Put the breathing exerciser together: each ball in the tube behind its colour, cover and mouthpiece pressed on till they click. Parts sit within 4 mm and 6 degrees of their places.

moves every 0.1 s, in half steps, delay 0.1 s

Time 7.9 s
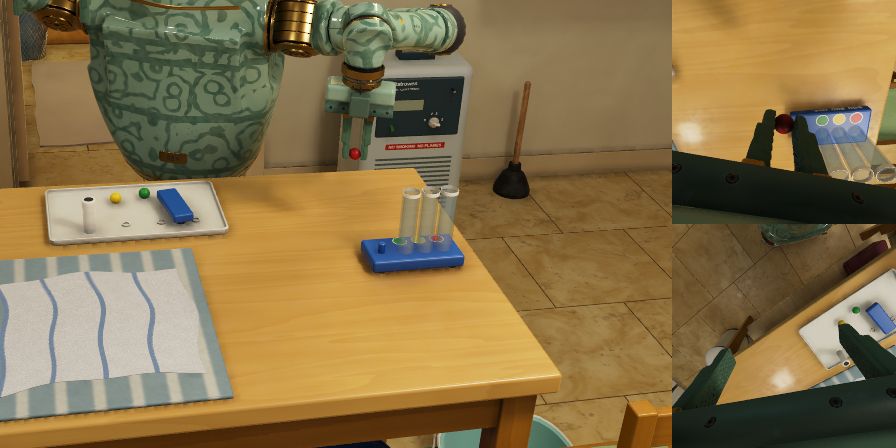C529 R384664722500600501599500486110e323632755 L524698672499600500600501494019e556661734

L598470457
L598470457
L598470457
L593476458
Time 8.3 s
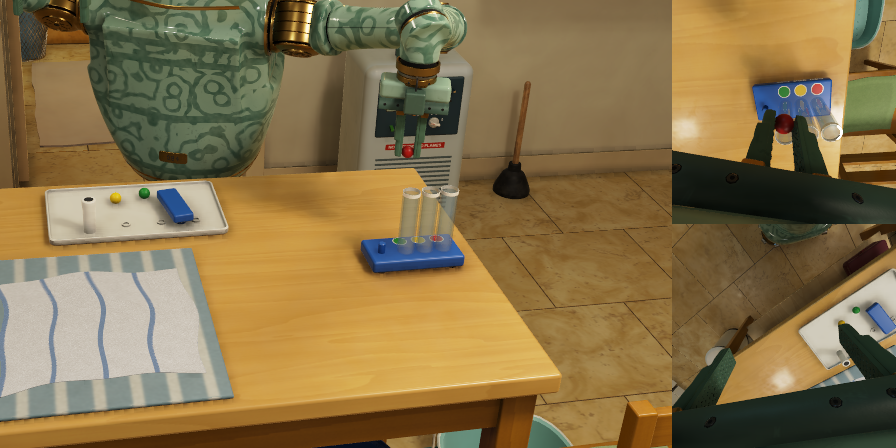C529 R384664722500600501599500486110e323632755 L545691662499600500600501494019e552659731

L582486464
L554506478
L524520490
L508516498
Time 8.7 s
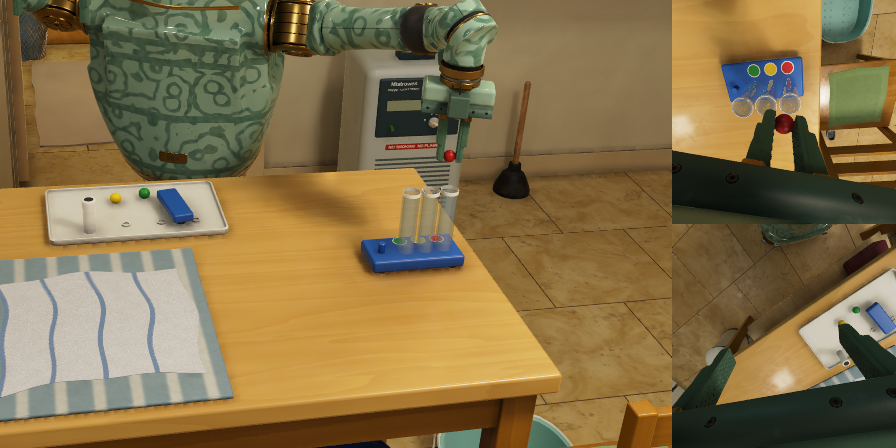C529 R384664722500600501599500486110e323632755 L557691657499600500600501494019e548658725

hold
hold
L499498502498500499500
hold
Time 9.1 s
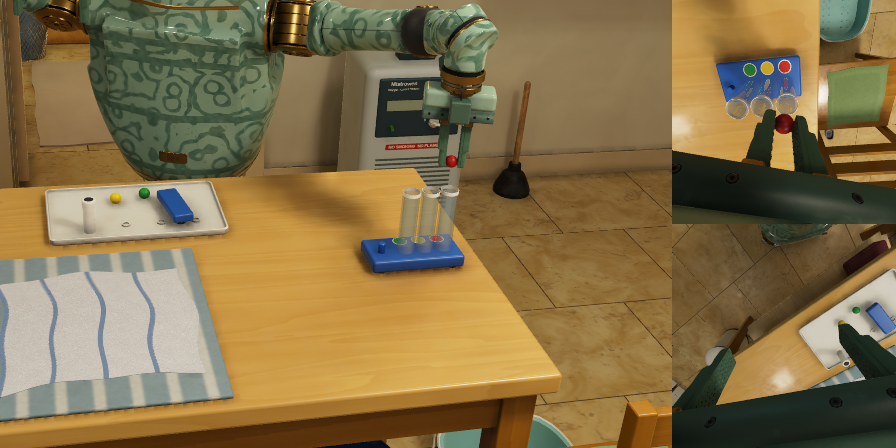C529 R384664722500600501599500486110e323632755 L557693657500600500600500494019e549660726

L500500500
hold
hold
L500506500
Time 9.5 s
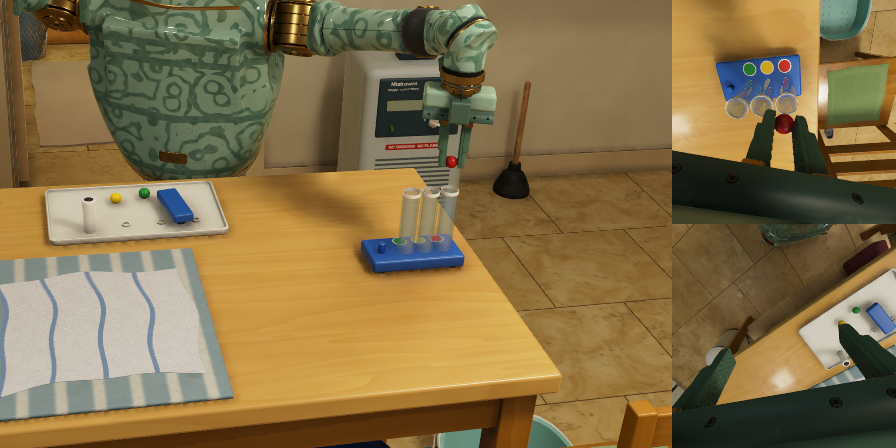C529 R384664722500600501599500486110e323632755 L557693657500600499600500494019e549660726

L502518501502500501500
L504534500
L504544500
L502536501
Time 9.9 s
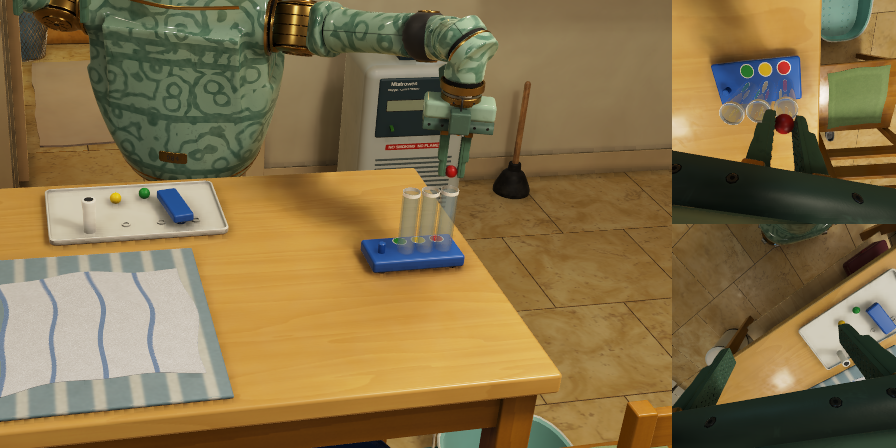C529 R384664722500600501599500486110e323632755 L558700657500600500600500494019e550663726

L502524501
L502512501
L499504502500500500513
L499498502
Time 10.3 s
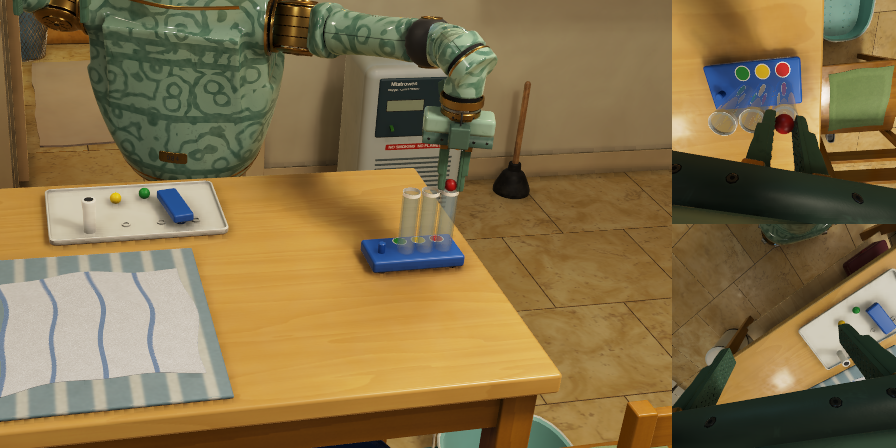C529 R384664722500600501599500486110e323632755 L558703657500600500600500494023e551665727

hold
hold
hold
hold
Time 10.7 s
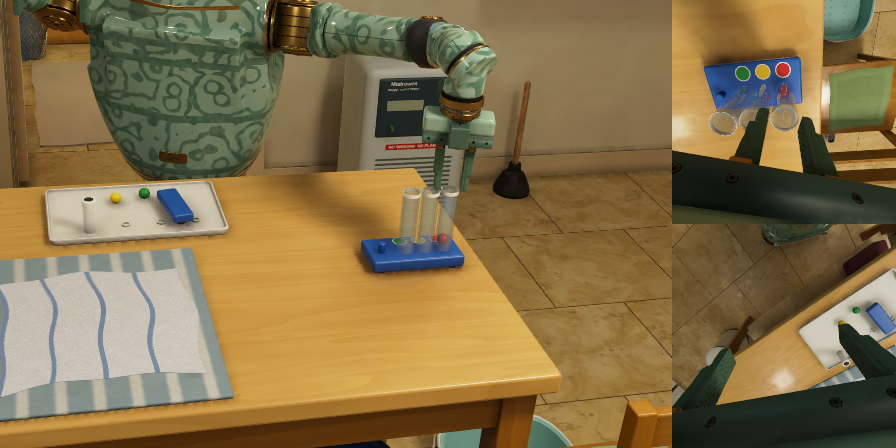C529 R384664722500600501599500486110e323632755 L558703657500600500600500494032e551665727

hold
hold
L499498502
hold
hold
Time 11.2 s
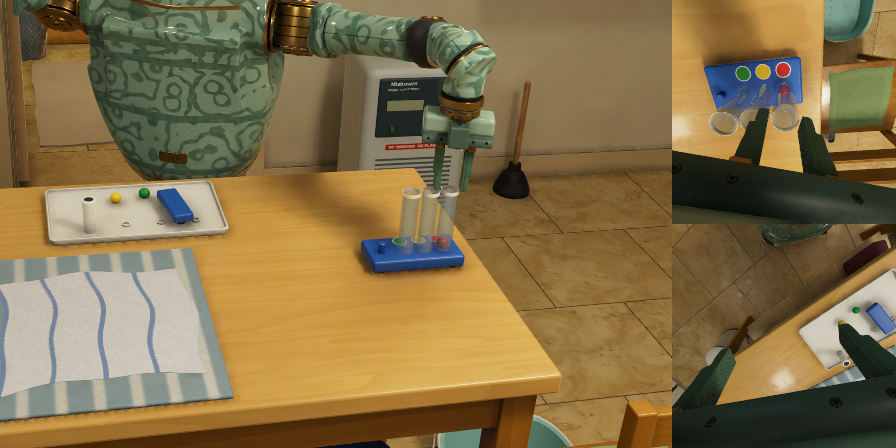C529 R384664722500600501599500486110e323632755 L558703657500600500600500494032e551665727

L499486502
L494476503500498500500
L468472512500496500500
L441476519501494498500
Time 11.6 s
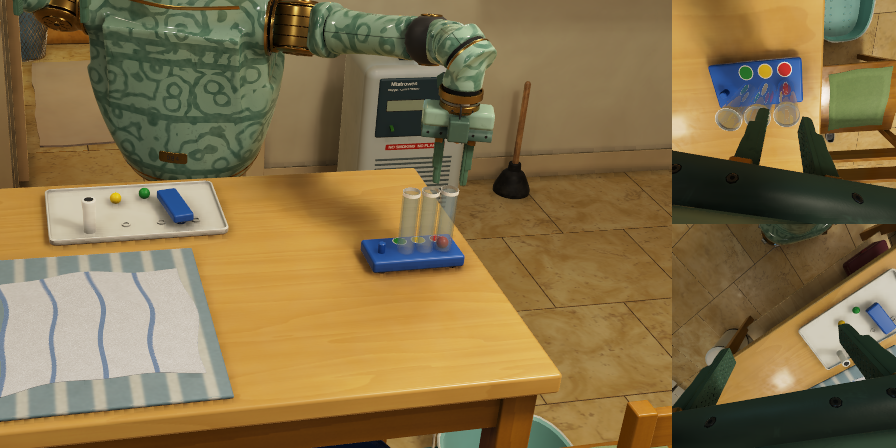C529 R384664722500600501599500486110e323632755 L555699658500600500600500496032e551663727

L419488525500492500500
L405502529500492500500
L400508531500492500500
L400508531502490501500
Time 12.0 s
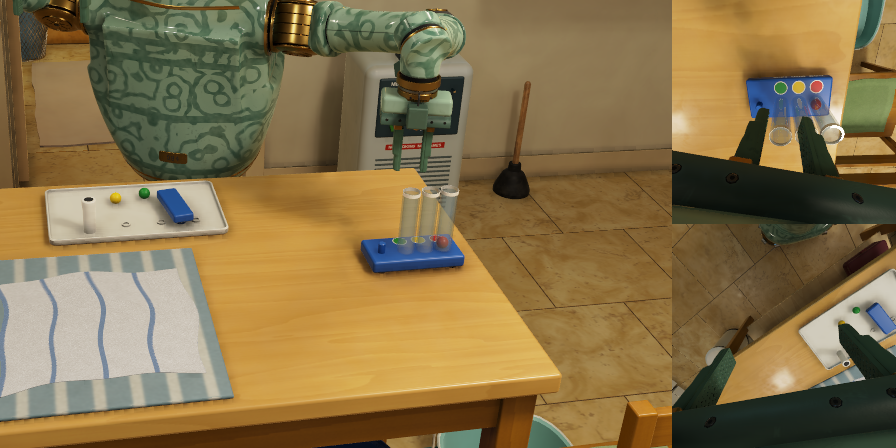C529 R384664722500600501599500486110e323632755 L536698663501600500600499501032e554662731

L399508532501490503500
L398508530501492503500
L400508531501492503500
L400508531502490501500
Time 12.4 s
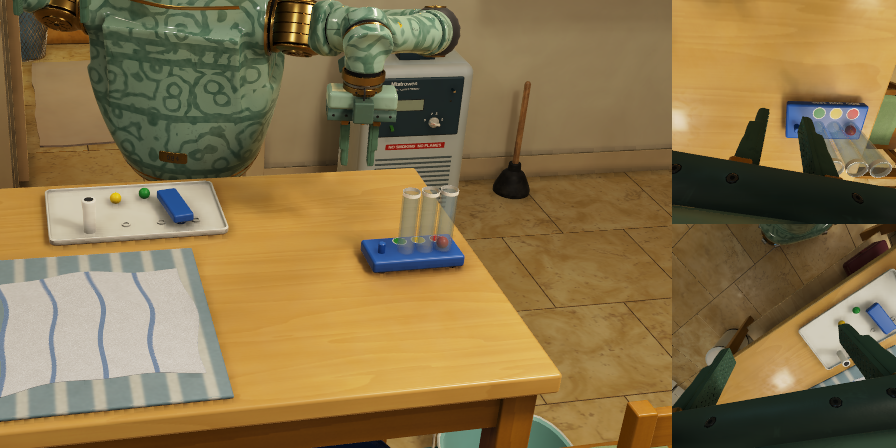C529 R384664722500600501599501486110e323632755 L515700670501600500600499508032e552660730

L397508531500490500500
L397508531499492502500
L400508531501492503500
L400508531501490503500
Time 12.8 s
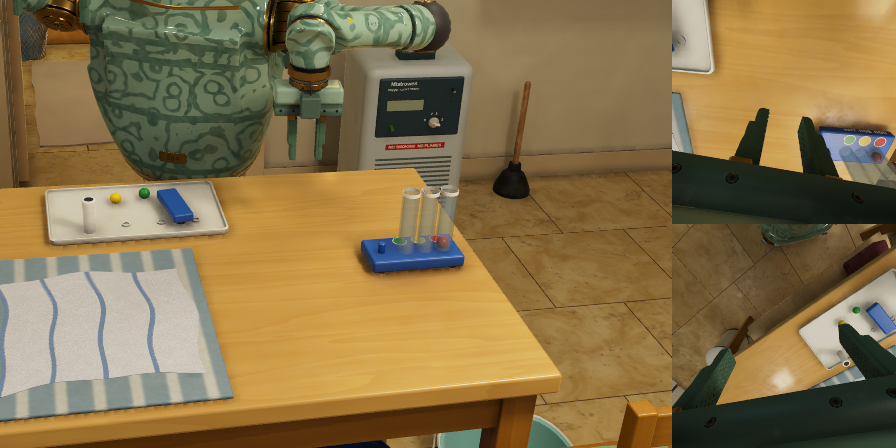C529 R384664723500600501599501486110e323632755 L493702676501600500599499515032e546656724

L398508530501490503500
L398508530500492500500
L400508531500492500500
L400508531501492503500
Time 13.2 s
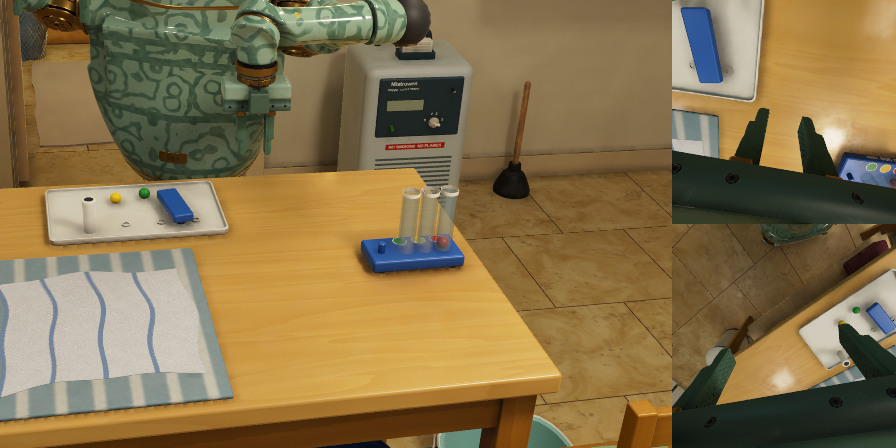C529 R384664722500600501599501486110e323632755 L471704682501600500598499522032e534651716

L400508531501492503500
L397508531499492502500
L398508530499490502500
L400508531499490502500
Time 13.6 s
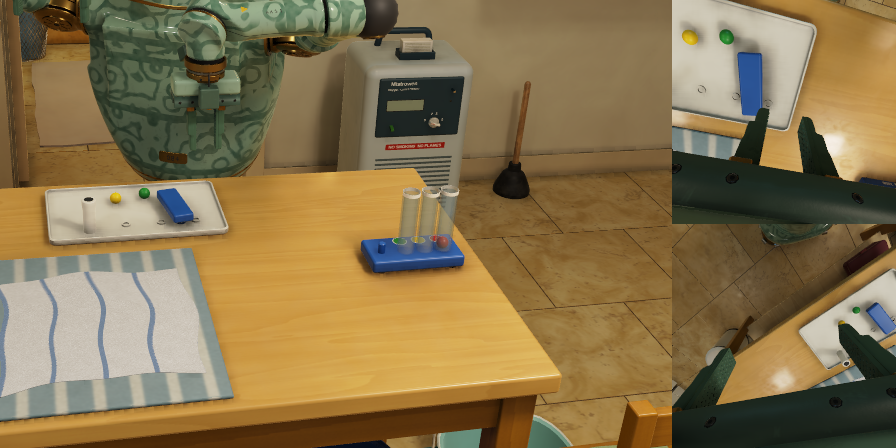C529 R384664722500600501599501486110e323632755 L450706689501600500596499528032e518646710

L403514530501492503500
L406524527501492503500
L426544520499492502500
L453560515499492502500
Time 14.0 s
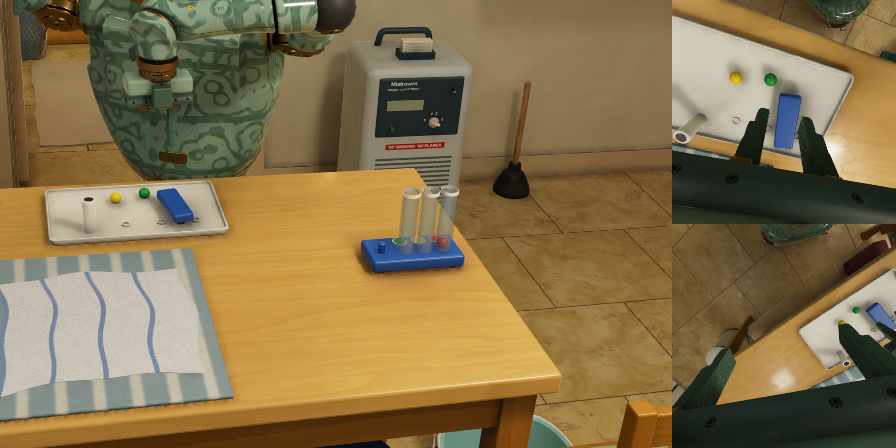C529 R384664723500600501599500486110e323632755 L431712694501600500594499534032e501646706

L476554510
L491536504501498503500
L497516501
hold
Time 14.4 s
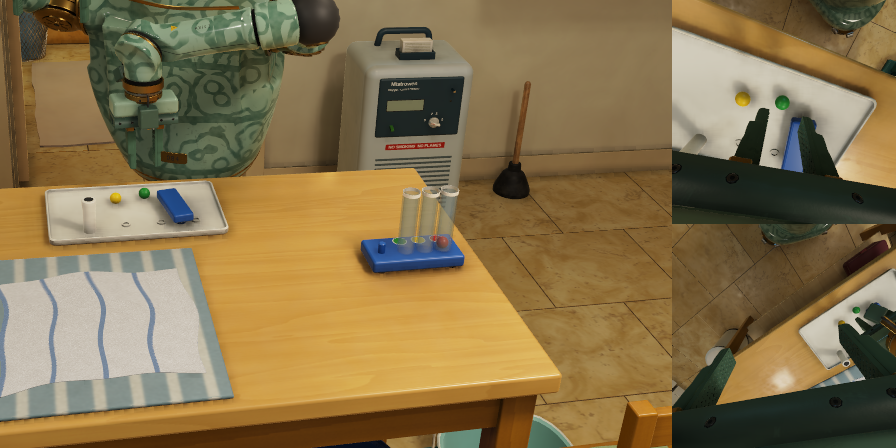C529 R384664722500600501599500486110e323632755 L428720695500600500593500536032e498650704

hold
L501512498
L501528498
L501548498
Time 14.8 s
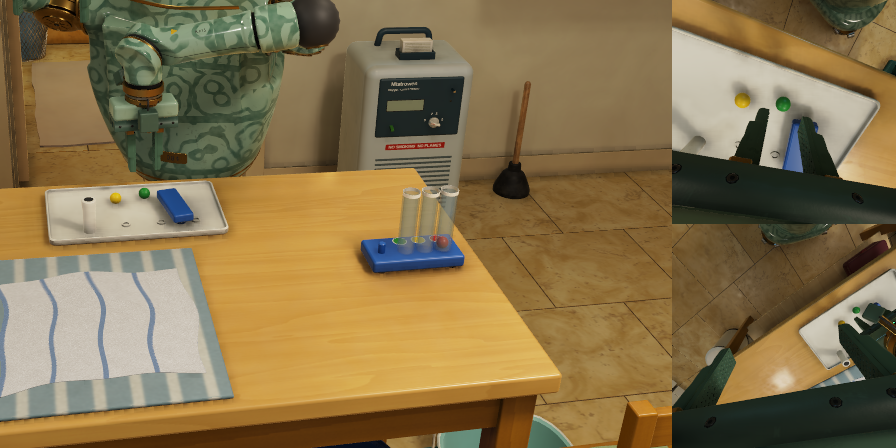C529 R384664723500600501599500486110e323632755 L428723695500600500593500536032e498652703

L499558497
L501552498
L500536500
L499518502
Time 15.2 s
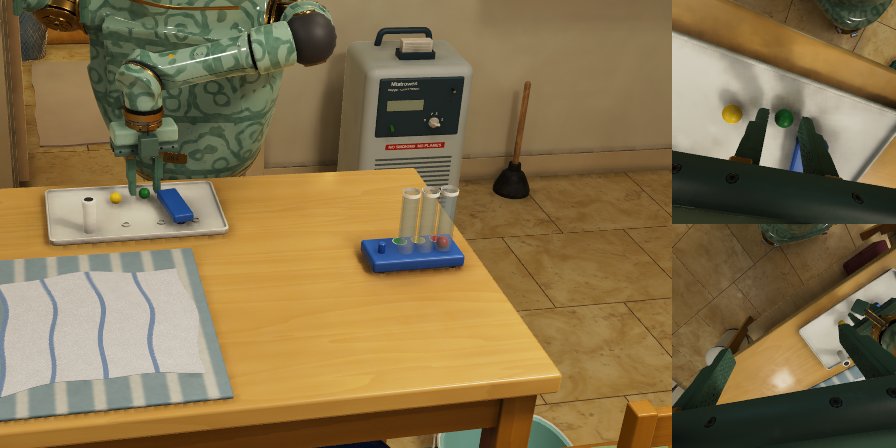C529 R384664722500600501599500486110e323632755 L428734694500600500593500536032e497658701

hold
hold
L502498501498500499484
hold
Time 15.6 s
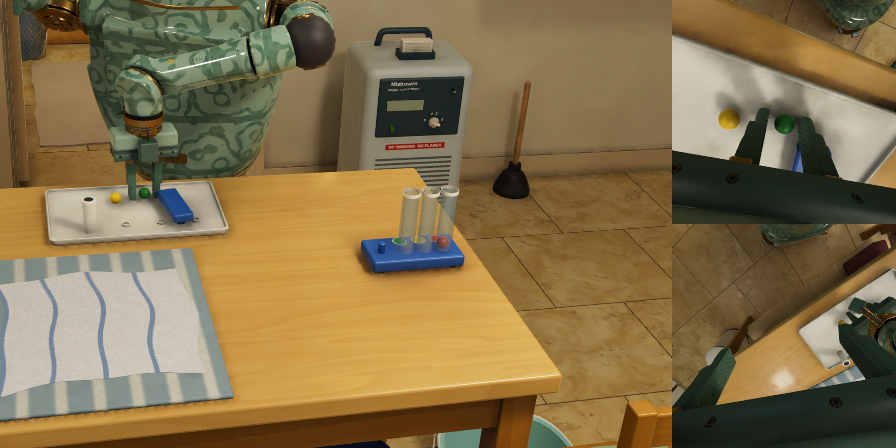C529 R384664722500600501599500486110e323632755 L428735694500600500593500536031e496659701

hold
hold
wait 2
L500486500
L502470501
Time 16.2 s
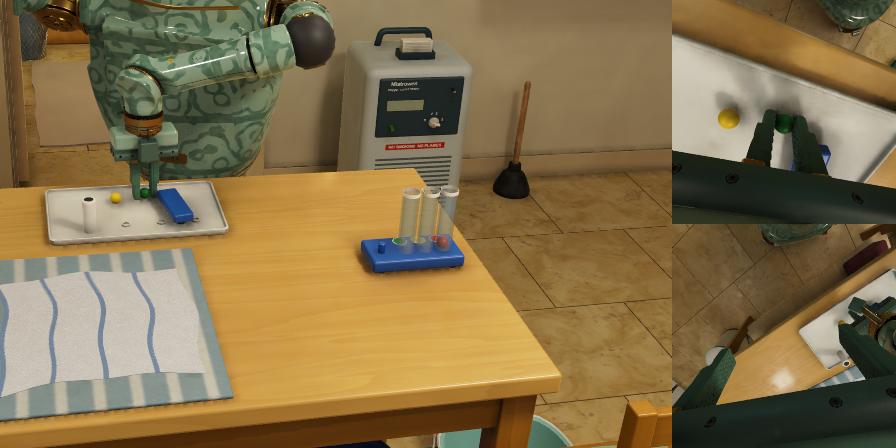C529 R384664722500600501599500486110e323632755 L428734694500600500593500536019e496658701

L508444498501500503500
L519424495
L539418488
L560422479501500498500
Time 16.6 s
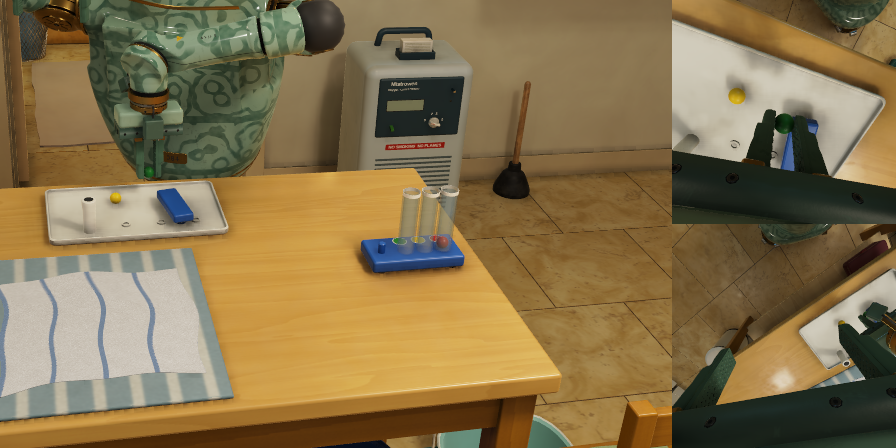C529 R384664723500600501599500486110e323632755 L432720693499600500593501536019e503650704

L580440472
L594460468
L599474467
L601480463
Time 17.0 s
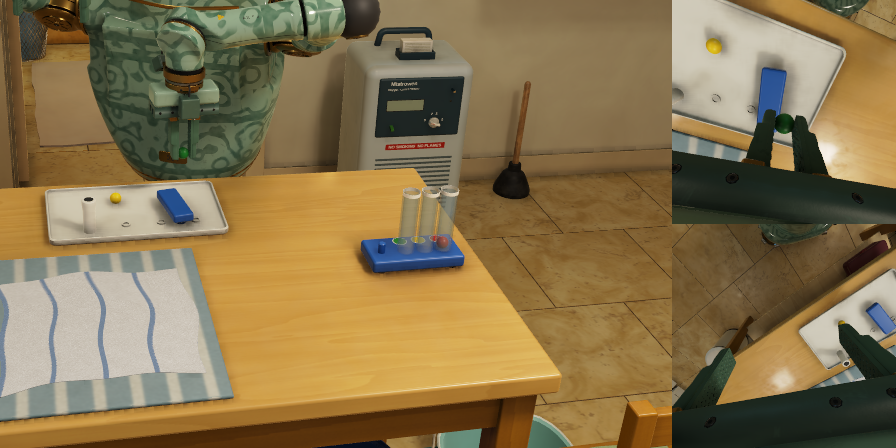C529 R384664722500600501599500486110e323632755 L448710687499600500593501536019e515647708

L601484463
L603486464
L603484464
L600484465
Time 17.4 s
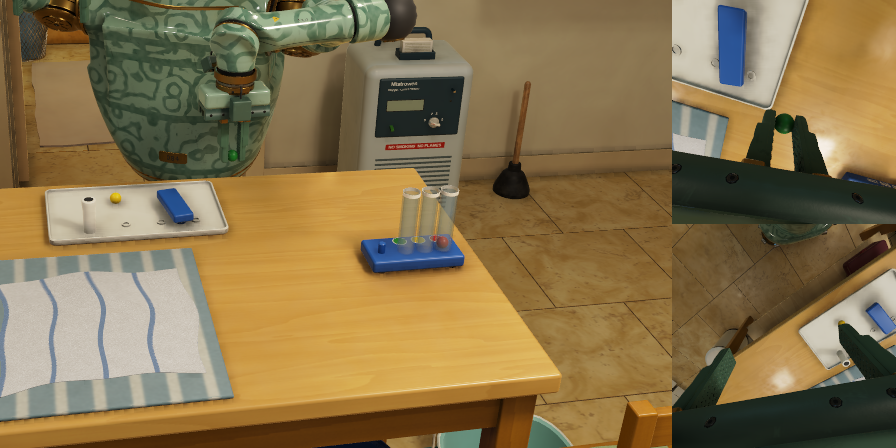C529 R384664722500600501599500486110e323632755 L470707679499600500593501536019e531649715

L600484465
L601484463499498497500
L601484463
L601484463
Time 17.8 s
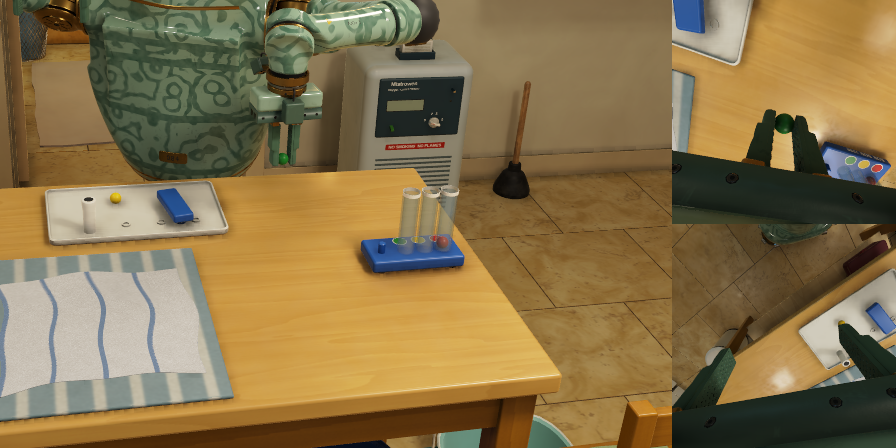C529 R384664722500600501599500486110e323632755 L494703670499600500593501537019e544654723

L600484465
L600484465
L601484463
L601484463
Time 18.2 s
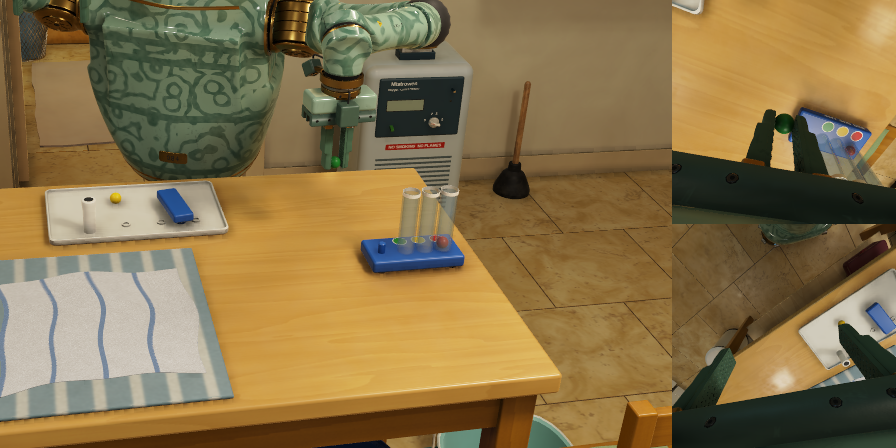C529 R384664723500600501599500486110e323632755 L516699662499600500593501537019e548656726

L601484463
L600488465
L589504468
L570522473
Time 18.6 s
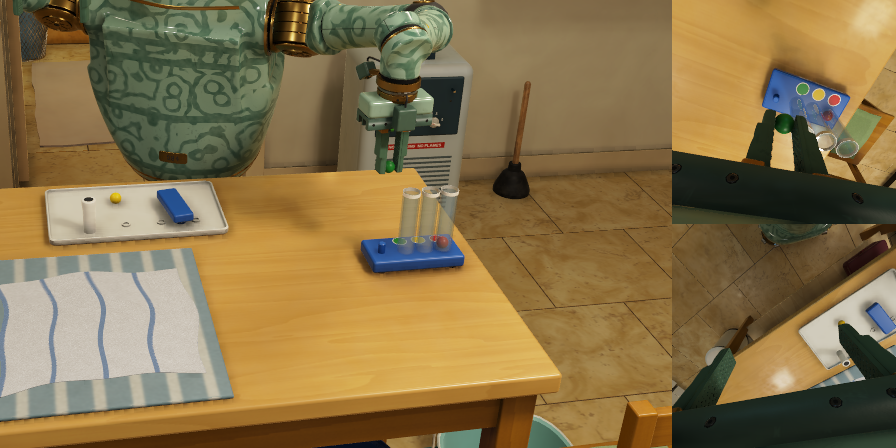C529 R384664723500600501599500486110e323632755 L537698655499600501593501537019e547658725

L542530482
L517528494498500499500
L504518500
hold
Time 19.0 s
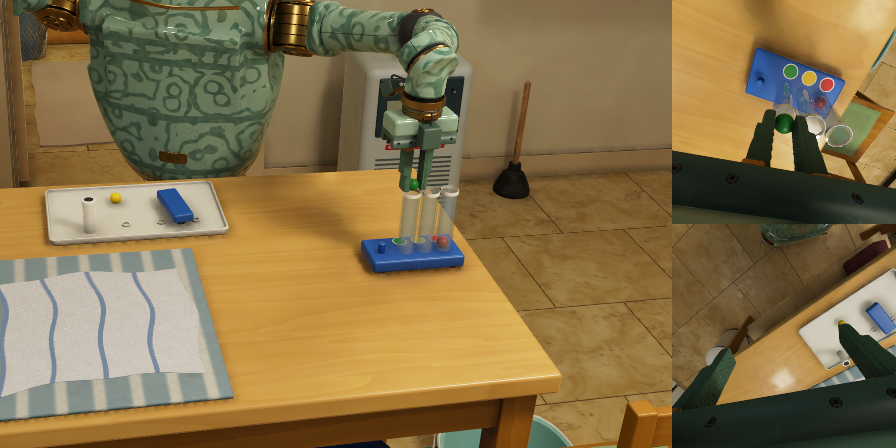C529 R384664722500600501599500486110e323632755 L543703653499600500593501537019e547661724

hold
hold
L499498502500500500513
hold
hold
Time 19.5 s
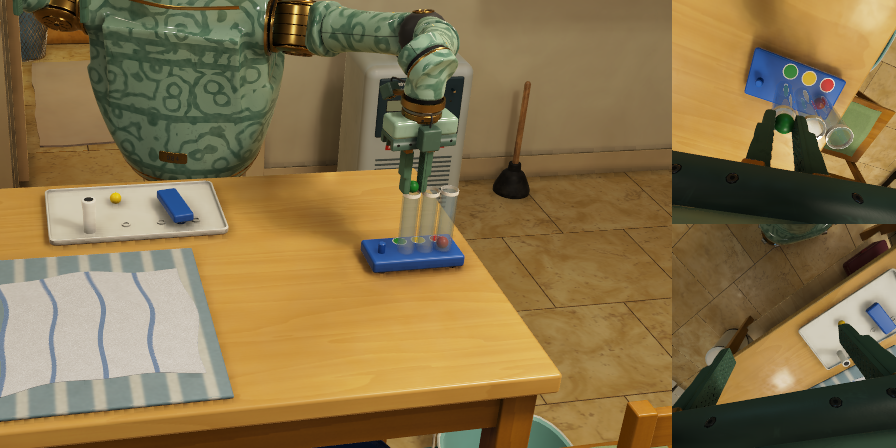C529 R384664722500600501599500486110e323632755 L542703653499600500593501537032e547661724

L500500500
hold
hold
hold
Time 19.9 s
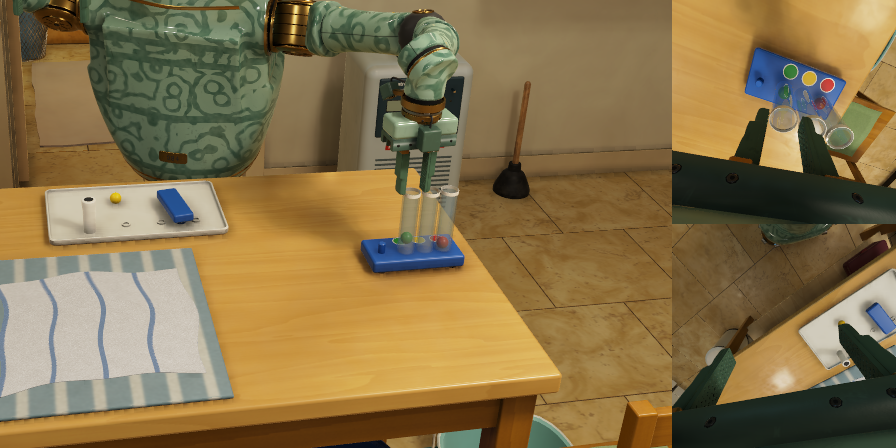C529 R384664722500600501599500486110e323632755 L542703653499600500593501537032e547661724

hold
L497486501
L491474504499500497500
L464472512
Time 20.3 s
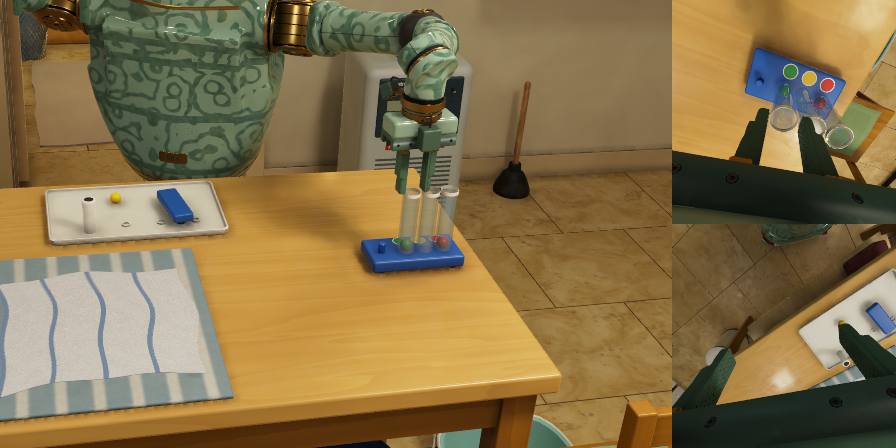C529 R384664722500600501599500486110e323632755 L542702653499600500593501537032e547661724

L435478521
L412490526
L401502529
L395508530
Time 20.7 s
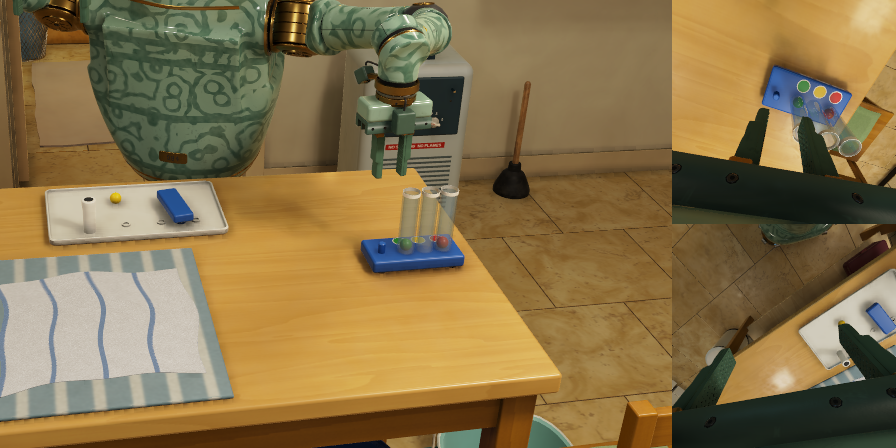C529 R384664723500600501599500486110e323632755 L527698657501600499593499537032e547657725

L394508532
L395508530
L395508530
L393508531
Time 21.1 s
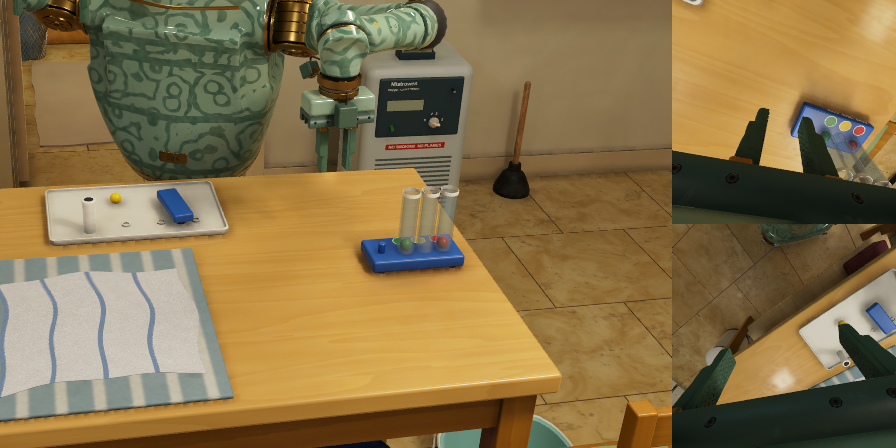C529 R384664723500600501599501486110e323632755 L505700663501600499593499537032e543655722

L393508531
L395508530501500503500
L395510530
L395510530
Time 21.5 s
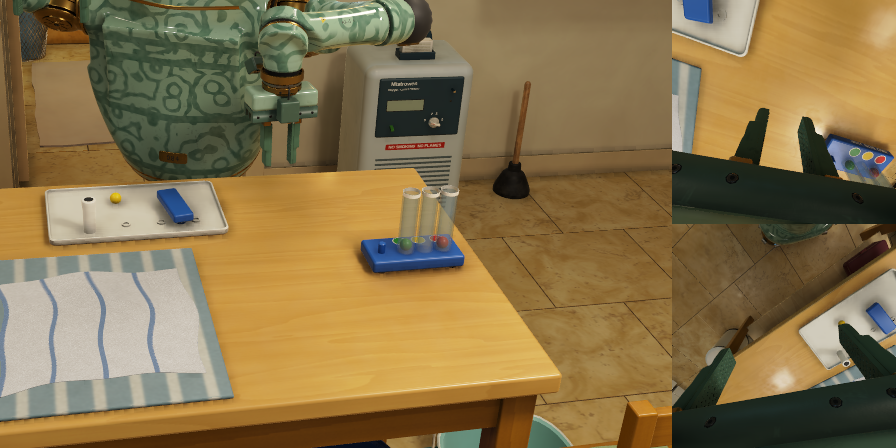C529 R384664722500600501599501486110e323632755 L482702670501600500593499537032e534651717

L394508529
L394508529
L394508532
L395508530
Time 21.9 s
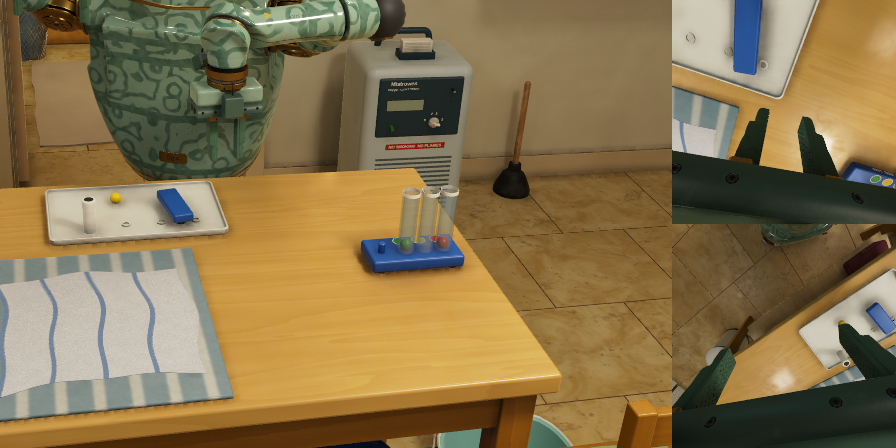C529 R384664722500600501599501486110e323632755 L459704676501600500593499537032e520647710

L395506530
L395506530
L396508529
L398514530
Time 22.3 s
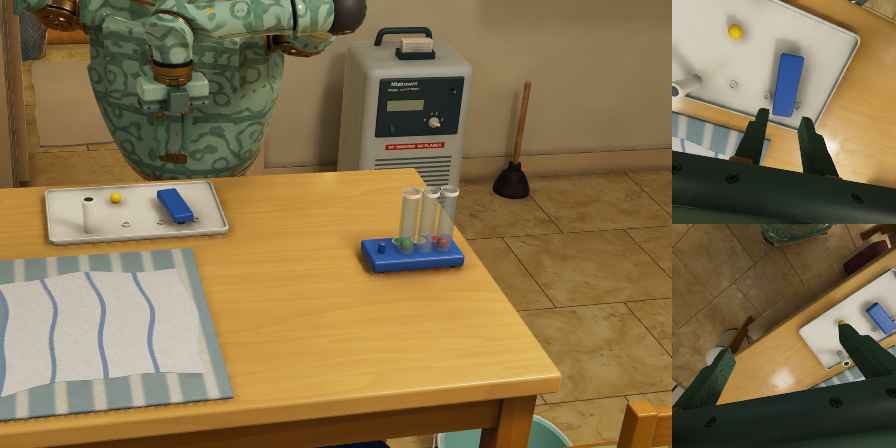C529 R384664722500600501599501486110e323632755 L437706682501600500593499537032e501645706

L403524530
L423544523
L446560513
L474554506
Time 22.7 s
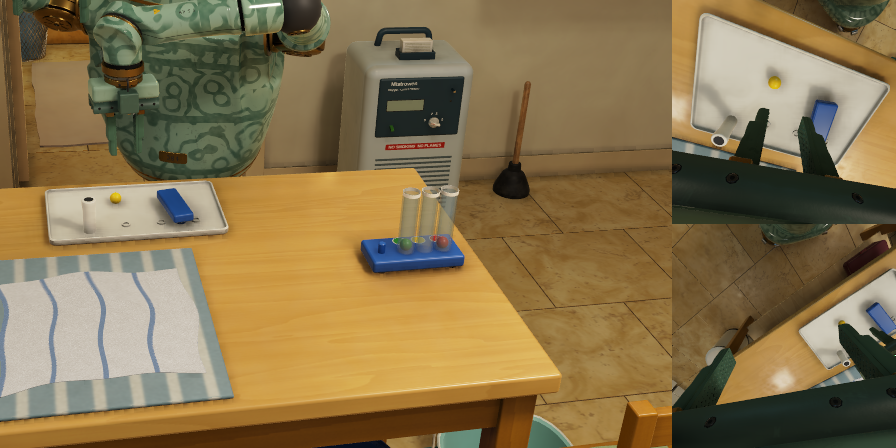C529 R384664723500600501599500486110e323632755 L418714688501600500593499537032e486649704

L492538502
L500518500
hold
hold
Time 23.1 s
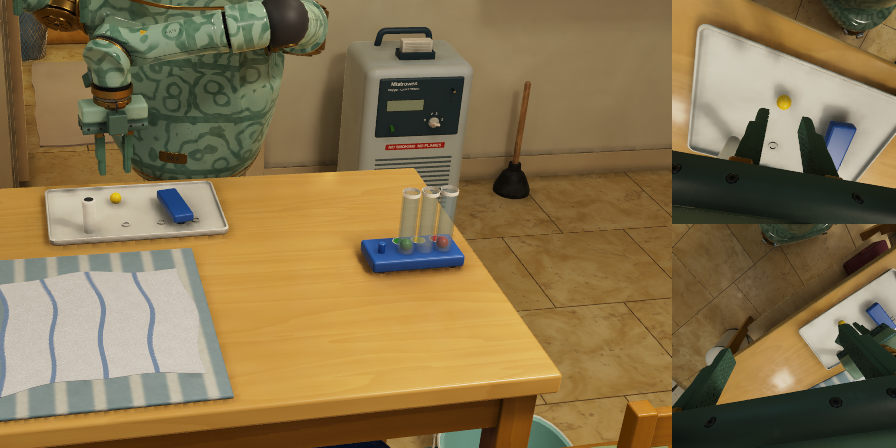C529 R384664722500600501599500486110e323632755 L416721688500600500593500537032e485652703

hold
L500510500
L500526500502500501500
L502548501
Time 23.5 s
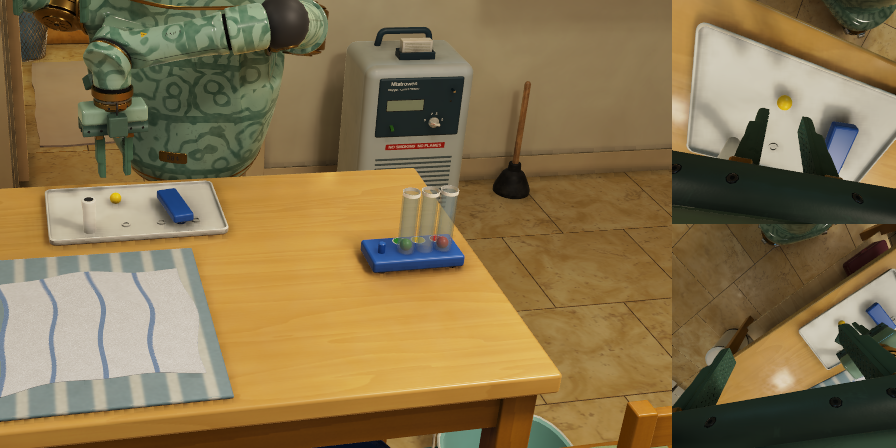C529 R384664723500600501599500486110e323632755 L416723688500600500593500537032e485653703

L502560501
L500552500
L500534500
L501516503
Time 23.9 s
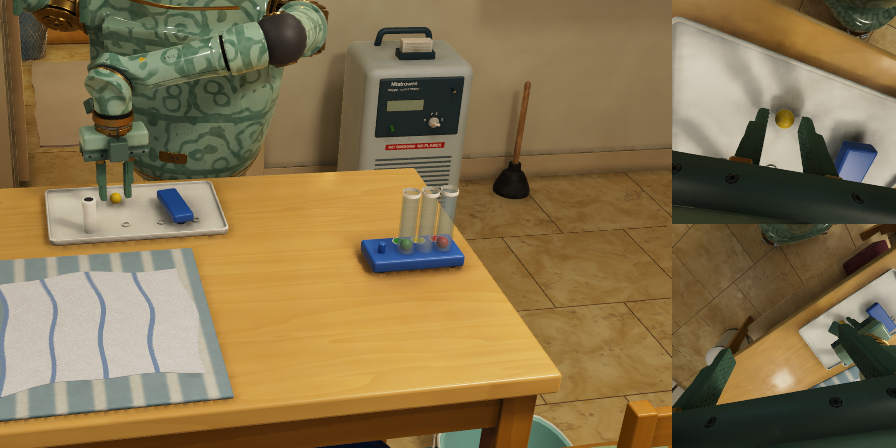C529 R384664722500600501599500486110e323632755 L416734688500600501593500537032e484660701

L501504503
hold
L500500500500500500484
hold
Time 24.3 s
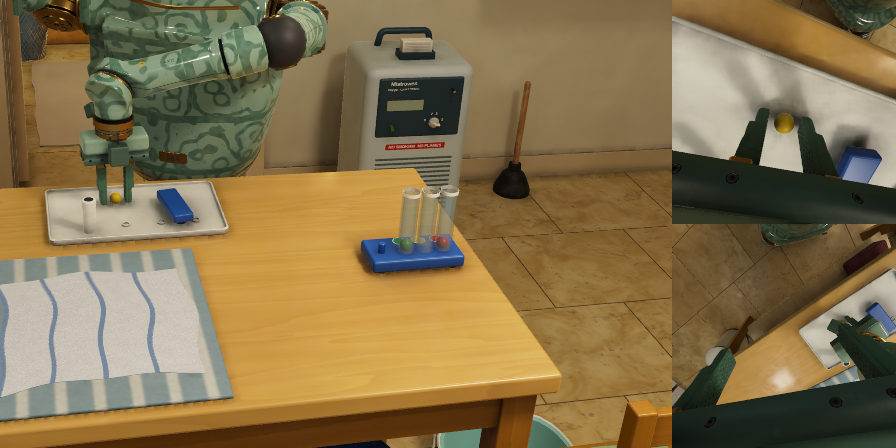C529 R384664722500600501599500486110e323632755 L416735688500600501593500537019e484660701

hold
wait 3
L502486501
L504470500497500501500
L518448496
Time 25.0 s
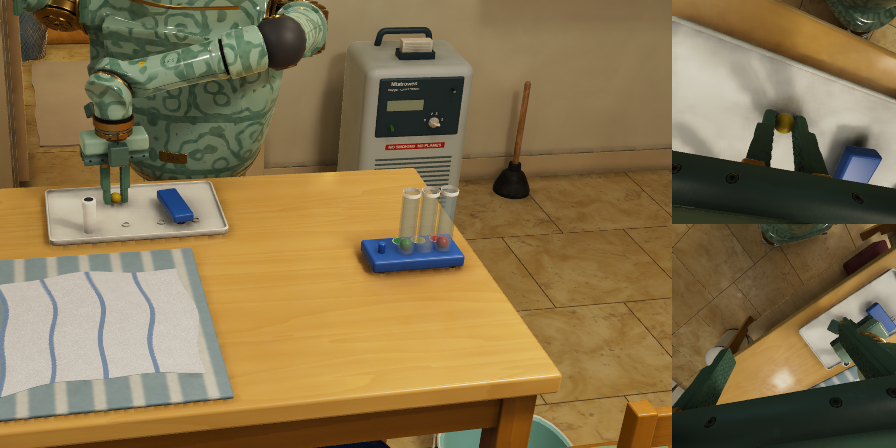C529 R384664722500600501599500486110e323632755 L416733688500600500593500537019e485658701

L536432493
L563438485
L587456480
L601470476
